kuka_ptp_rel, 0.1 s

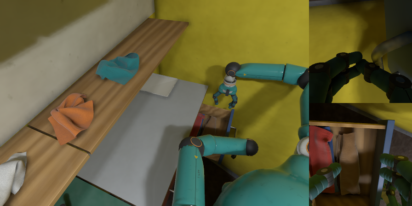R joints 107 83 -88 92 -78 79 -10, 533 -360 878, -1 1 -100, -75 -66 0, 55, tips 0 -37 145, 12 35 146, -12 35 147. L joints 111 -11 -99 75 -135 57 141, 349 -328 734, 40 -44 -80, 91 26 32, 0, tips 0 2 144, 12 -6 146, -12 -6 146. Torso joints 405. Base. Camera 62 293 1659, 64 -30 -71, -49 -87 -7

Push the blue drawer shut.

R: GRIP(55.8)
L: PTP_REL {A1 0.64, A2 0.63, A3 -0.97, A4 0.57, A5 -0.24, A6 -0.56, A7 0.64}
